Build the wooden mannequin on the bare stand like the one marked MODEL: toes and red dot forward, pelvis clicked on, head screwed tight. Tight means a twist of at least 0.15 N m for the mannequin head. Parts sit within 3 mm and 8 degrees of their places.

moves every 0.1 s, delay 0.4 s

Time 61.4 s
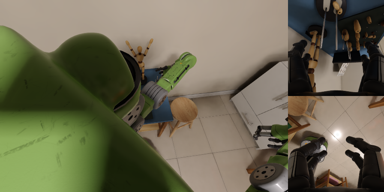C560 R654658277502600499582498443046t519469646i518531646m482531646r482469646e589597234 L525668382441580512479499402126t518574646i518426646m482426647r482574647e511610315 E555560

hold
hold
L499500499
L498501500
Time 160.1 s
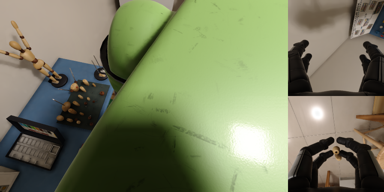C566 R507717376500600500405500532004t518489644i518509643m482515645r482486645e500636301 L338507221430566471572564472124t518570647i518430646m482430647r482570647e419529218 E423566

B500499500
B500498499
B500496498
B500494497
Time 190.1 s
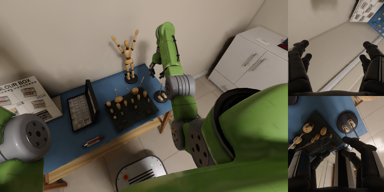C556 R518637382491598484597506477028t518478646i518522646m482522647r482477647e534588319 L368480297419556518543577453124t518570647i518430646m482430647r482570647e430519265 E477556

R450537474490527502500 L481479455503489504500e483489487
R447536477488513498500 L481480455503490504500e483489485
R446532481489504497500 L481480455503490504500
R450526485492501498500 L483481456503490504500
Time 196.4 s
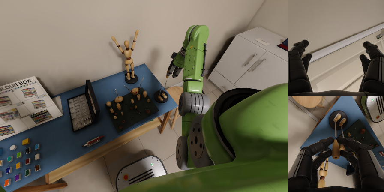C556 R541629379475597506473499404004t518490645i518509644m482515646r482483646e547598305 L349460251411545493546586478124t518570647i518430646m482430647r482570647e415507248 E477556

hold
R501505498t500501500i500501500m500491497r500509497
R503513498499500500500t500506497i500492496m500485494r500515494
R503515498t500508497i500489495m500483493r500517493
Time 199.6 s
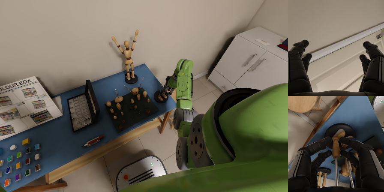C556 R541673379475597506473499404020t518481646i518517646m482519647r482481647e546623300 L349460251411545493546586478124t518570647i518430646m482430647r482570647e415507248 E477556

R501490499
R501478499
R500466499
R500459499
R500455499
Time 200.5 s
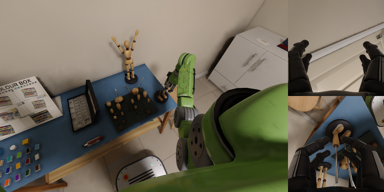C556 R541661379476597506473499404028t518478646i518522646m482522647r482478647e546619301 L349460251411545493546586478124t518570647i518430646m482430647r482570647e415507248 E477556

R520519468498523496500t500503499i500496499m500496499r500504499e498510463
R512546474497529495500t500499501i500502501m500502501r500498501e494524464
R500559488497531495500i500501501
R489562500497530495500t500499501
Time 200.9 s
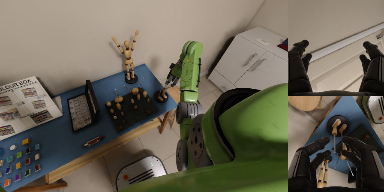C556 R543644377476597507470499405025t518480646i518521646m482520646r482480646e547610301 L349460251411545493546586478124t518570647i518430646m482430647r482570647e416507248 E477556

R485556506497527496500
R488545505498518498500
R494531501500508499500
R499516499
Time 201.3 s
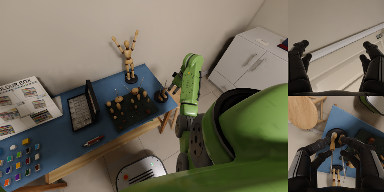C556 R548658368485598511437499422022t518481647i518519646m482518646r482482646e545619289 L349459251411546493546586478124t518570647i518430646m482430647r482570647e415506248 E477556

R500506498
hold
hold
hold
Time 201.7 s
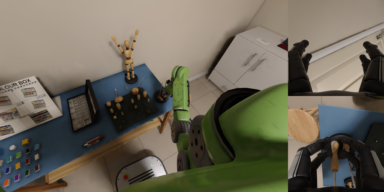C556 R543677369492599510419500442023t518481647i518519647m482519647r482481647e543627287 L349459252411546493546586478124t518570647i518430646m482430647r482570647e416506247 E477556

hold
R501505500500497501500
R501510500500495501500
R501513500500495500500
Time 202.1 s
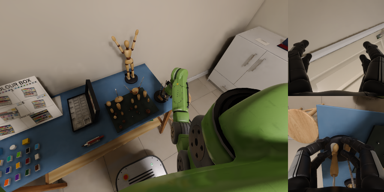C556 R543679370492599511419500442023t518481647i518519647m482519647r482481647e542628287 L349459251411545493546586478124t518570647i518430646m482430647r482570647e416506248 E477556

R501511500
R501508500
R502505500
R503501501
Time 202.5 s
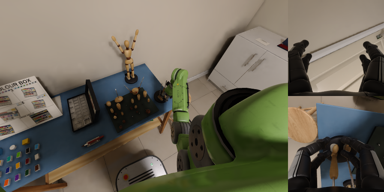C556 R543681370491599510421499439023t518481647i518519647m482519647r482481647e543629287 L349459251411545493546586478124t518570647i518430646m482430647r482570647e416506248 E477556

R503500501
R503500501
R503500501
R503499501
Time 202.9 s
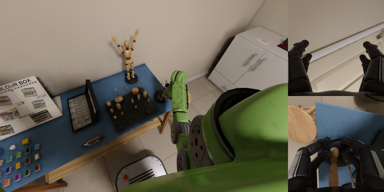C556 R543685370491599510422500437023t518481647i518519647m482519647r482481647e543630287 L349459251411545493546586478124t518570647i518430646m482430647r482570647e416506248 E477556

R503500501
R501500500
R499499498m500499500
R498496498
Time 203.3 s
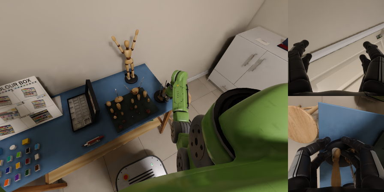C556 R545685371491599511422500437023t518481647i518519647m482520647r482481647e543630288 L349459251411545493546586478124t518570647i518430646m482430647r482570647e416506248 E477556

R498492498
R499486499
R500483499
R501487499
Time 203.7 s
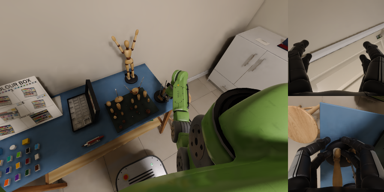C556 R545685371491599510422500437023t518481647i518519647m482519647r482481647e543629288 L349459251411545493546586478124t518570647i518430646m482430647r482570647e416506248 E477556

hold
hold
hold
R500491500
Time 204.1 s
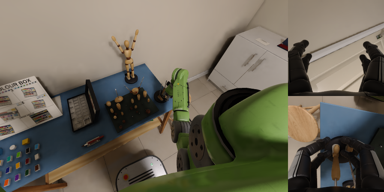C556 R544680371491599511422500437023t518481647i518519647m482519647r482481647e543628288 L349459251411545493546586478124t518570647i518430646m482430647r482570647e416506248 E477556

R500482500
R500479499
R501484499
R501490499
hold
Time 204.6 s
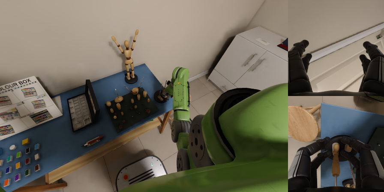C556 R544678371491599510422500437023t518481647i518519647m482519647r482481647e543628288 L349459251411545493546586478124t518570647i518430646m482430647r482570647e416506248 E477556

hold
R500500500
R500499500
R500495499e500497501 L501495498e498495502
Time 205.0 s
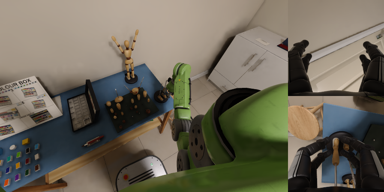C556 R544671371491599511422500437023t518481647i518519647m482519647r482481647e543625289 L349459251411545493546586478124t518570647i518430646m482430647r482570647e416506248 E477556

R501487499e500490501 L501487498e499488501
R501478499e500483501 L501478498e501479500
R501475499e500479501 L501476498e501476500
R501477499e500478501 L501477498e500478501
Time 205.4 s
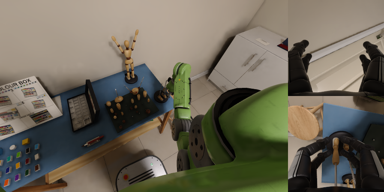C556 R544671371491599510422500437023t518481647i518519647m482519647r482481647e543625289 L349459251411545493546586478124t518570647i518430646m482430647r482570647e416506248 E477556

R500479499e500479501 L501478499e499480502
R500479500e500479501 L500478499e499480502
R500481500e500479500 L500481499e499482501
R500487499e499482499 L501487498e498488502
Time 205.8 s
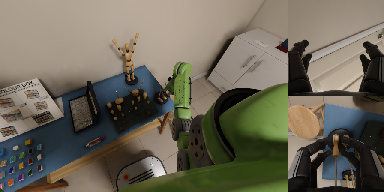C556 R544670371491599511422500437023t518481647i518519647m482519647r482481647e543626289 L349458251411546493546586478124t518570647i518430646m482430647r482570647e416505247 E477556

Re500491499 Le499496502
hold
hold
R501498500 L501499499
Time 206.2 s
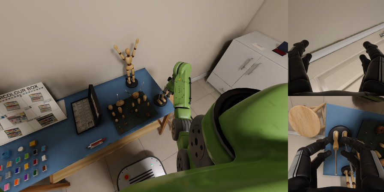C556 R544670371491599511422500437023t518481647i518519647m482519647r482481647e543626290 L349458251411545493546586478124t518570647i518430646m482430647r482570647e416505248 E477556

hold
R498495496t500496500i500504500m500504500r500496500
R492489490
R481481483m500504500
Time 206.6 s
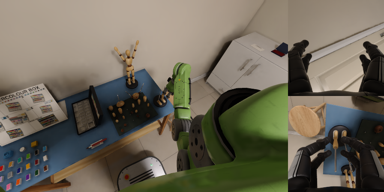C556 R544671371491599510422500437023t518481647i518519647m482519647r482481647e543625289 L349459251411545493546586478124t518570647i518430646m482430647r482570647e415506248 E477556

R468475478501500500500
R455476478502503501500
R444485482503508503500
R439498489503512504500
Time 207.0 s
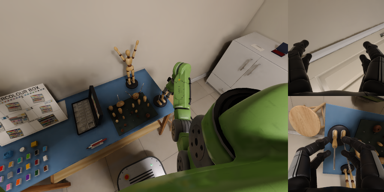C556 R543669369491599511422500437028t518478647i518521647m482521647r482478647e542625288 L349459251411545493546586478124t518570647i518430646m482430647r482570647e415506248 E477556

R438512497504514504500
R442525503504515504500
R447536506505516503500
R455543507504515503500
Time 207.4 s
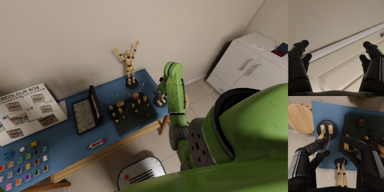C556 R526660362491599515419501441030t518477647i518523647m482523647r482477647e539625281 L349459251411545493546586478124t518570647i518430646m482430647r482570647e415506248 E477556

R465545508503514502500
R476541507501511502500
R487531504501507501500
R495520502501504501500
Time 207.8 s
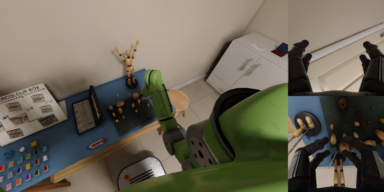C556 R502669362491597522409501460030t518477647i518523647m482523647r482477647e534632280 L349459251411546493546586478124t518570647i518430646m482430647r482570647e416506248 E477556

R499509500
hold
R501500499
hold
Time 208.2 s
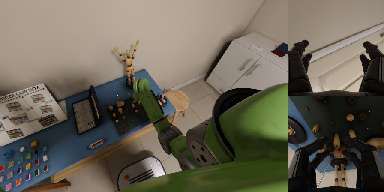C556 R491686365494597525403501474030t518477647i518523647m482523647r482477647e530636282 L349459251411546493546586478124t518570647i518430646m482430647r482570647e416506248 E477556

R501503500
R500508501
R500512501
R500513500
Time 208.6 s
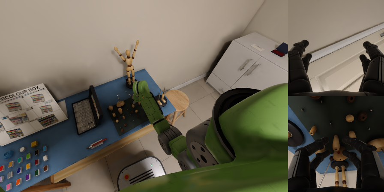C556 R491688365494596525403500476030t518477647i518523647m482523647r482477647e530636281 L349459251411545493546586478124t518570647i518430646m482430647r482570647e416506248 E477556

R501511500
R501507500
R501504499t500506500i500495500m500495500r500505500
hold
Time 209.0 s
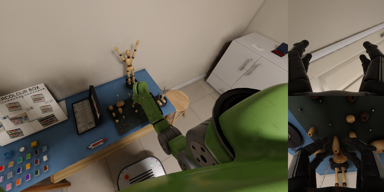C556 R491691366494597525403500476030t518477647i518523647m482523647r482477647e530637282 L349459251411546493546586478124t518570647i518430646m482430647r482570647e416506248 E477556

Rt500506500i500495500m500495500r500505500
Rt500506500i500495500m500495500r500505500
Ri500495500m500495500r500505500
Rt500502499i500498499m500497499r500503499
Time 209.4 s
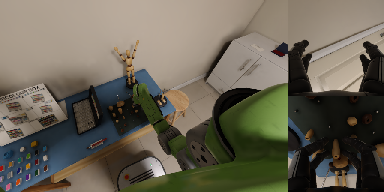C556 R491695366494597525403500476029t518478647i518522647m482522647r482477647e530637281 L349459251411546493546586478124t518570647i518430646m482430647r482570647e416506248 E477556

Rt500504498i500494497m500493497r500507497
Rt500507496i500489495m500487494r500513494
R501497500t500509496i500487494m500484493r500516493
R501493500i500490496
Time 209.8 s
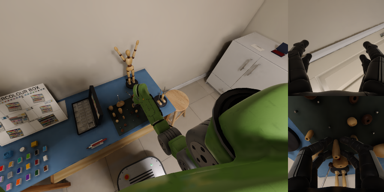C556 R491695366494596525403500476014t518486647i518516647m482517647r482482647e530637281 L349459251411545493546586478124t518570647i518430646m482430647r482570647e416506248 E477556

R501486499500502500500t500503499i500495498
R502477498500505500500t500497501i500504502m500493498r500507498
R507466499500509501500t500494502i500507503m500497499r500503499
R518454499500514501500t500495502
